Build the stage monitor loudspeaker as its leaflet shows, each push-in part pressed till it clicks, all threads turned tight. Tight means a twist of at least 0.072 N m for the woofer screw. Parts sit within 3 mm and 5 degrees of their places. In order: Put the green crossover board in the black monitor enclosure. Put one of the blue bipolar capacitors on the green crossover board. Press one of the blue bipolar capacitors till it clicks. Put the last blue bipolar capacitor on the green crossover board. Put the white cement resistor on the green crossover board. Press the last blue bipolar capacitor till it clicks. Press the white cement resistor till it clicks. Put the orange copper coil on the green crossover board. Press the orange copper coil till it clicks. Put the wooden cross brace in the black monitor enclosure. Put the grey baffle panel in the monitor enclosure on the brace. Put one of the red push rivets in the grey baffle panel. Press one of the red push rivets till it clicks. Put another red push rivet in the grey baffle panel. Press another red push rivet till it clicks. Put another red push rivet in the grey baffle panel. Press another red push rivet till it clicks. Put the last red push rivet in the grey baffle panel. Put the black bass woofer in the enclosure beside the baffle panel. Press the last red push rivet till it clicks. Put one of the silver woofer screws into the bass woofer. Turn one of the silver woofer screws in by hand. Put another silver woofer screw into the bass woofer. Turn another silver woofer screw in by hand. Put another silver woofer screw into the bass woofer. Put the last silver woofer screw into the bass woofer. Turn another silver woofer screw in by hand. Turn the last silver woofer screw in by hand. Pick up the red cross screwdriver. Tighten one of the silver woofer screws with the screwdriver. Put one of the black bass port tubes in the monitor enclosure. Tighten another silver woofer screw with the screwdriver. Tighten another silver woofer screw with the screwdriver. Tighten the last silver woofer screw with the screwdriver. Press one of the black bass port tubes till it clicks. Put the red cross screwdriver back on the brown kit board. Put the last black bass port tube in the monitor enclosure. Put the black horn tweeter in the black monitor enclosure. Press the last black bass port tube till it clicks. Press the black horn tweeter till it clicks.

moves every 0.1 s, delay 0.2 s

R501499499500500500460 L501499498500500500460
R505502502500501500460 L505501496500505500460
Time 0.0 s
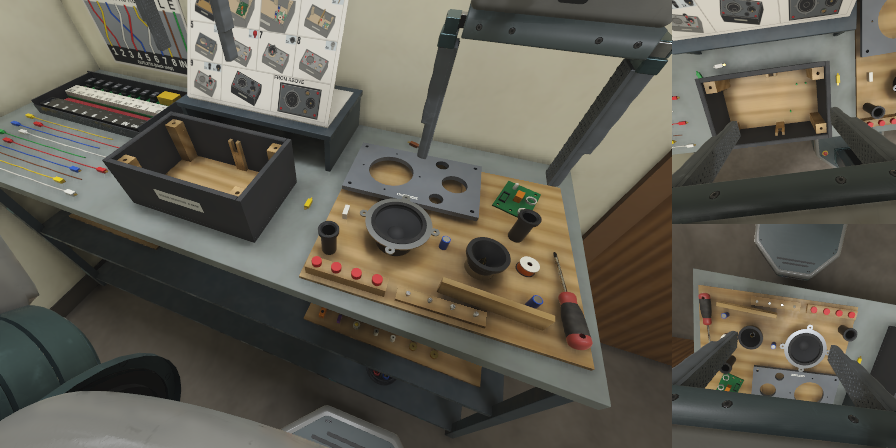C550 R544557317500600500406500534128e622503285 L441554389500600500594500467128e386504326

R512507508500502500460 L513506493500512500460
R523516518500503500460 L526514489500518500460
R535524529500504500460 L540522484500520500460
R543529536500505500477e520528499 L550527480500521500480e517501513
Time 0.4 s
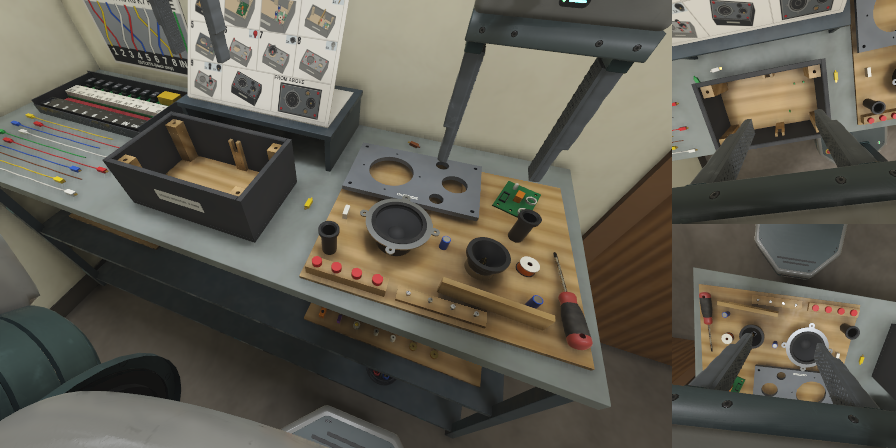C550 R546558319500600500406500535073e623504286 L443555388500600500591500459071e386505327

R546531538501506500500e520528498 L553529477500521500500e520500515
R546531538501506500500e517527498 L553529476500521500500e523500516
R545531538501506500500e515527500 L553530476500521499500e526502518
R545532539501506500500e512527501 L553530477500521499500e530503520
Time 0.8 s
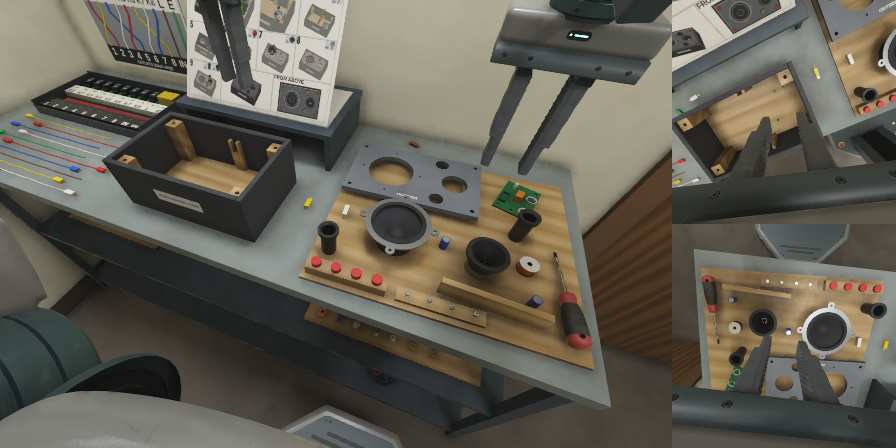C550 R560568332500600499409500541036e629513285 L460565382499600500578500437036e391505331

R546532539501507499500e509526502 L554530478500521499500e533503521
R546532539501506499500e506525504 L554530477500522500500e536504521
R546531539501506499500e504523505 L554530477500522499500e539505521
R546531540501506500500e501523507 L553530477500521499500e541506521
